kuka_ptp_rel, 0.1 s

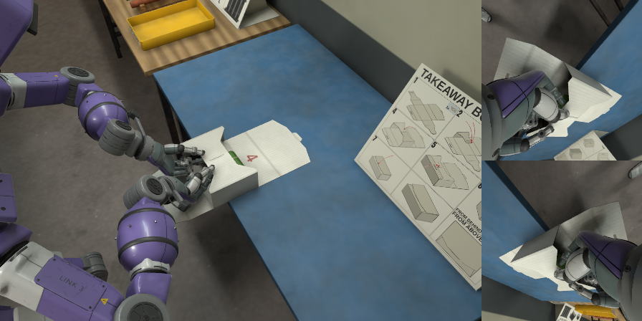R joints 81 48 -78 126 17 -56 -114, 524 -48 62, 90 44 -4, -9 10 -99, 4, tips 15 33 124, 16 61 125, 6 43 73, -10 40 65. L joints 81 35 -79 124 13 -76 -113, 523 18 61, 94 -33 -9, 9 -3 100, 4, tips 15 -33 124, 16 -60 125, 7 -44 73, -10 -40 65. Torso joints 371. Base. Camera 353 -712 867, 24 62 -75, 90 -44 -7

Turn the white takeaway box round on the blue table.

R: PTP_REL {A1 0.71, A2 3.58, A3 -0.85, A4 1.87, A5 2.21, A6 2.86, A7 -2.77}
R: GRIP(7.6)
R: SET_thumb({thumb_x 0.0, thumb_y -2.1, thumb_z 0.0})
R: SET_index({index_x -0.4, index_y 2.0, index_z 0.0})
R: SET_middle({middle_x 0.0, middle_y -0.1, middle_z 0.9})
L: PTP_REL {A1 -1.04, A2 0.46, A3 0.38, A4 2.07, A5 -0.61, A6 -1.42, A7 1.93}
L: GRIP(10.1)
L: SET_thumb({thumb_x 0.0, thumb_y 4.4, thumb_z 0.0})
L: SET_index({index_x -0.4, index_y -4.0, index_z 0.0})
L: SET_ring({ring_x 0.0, ring_y 0.0, ring_z 0.9})
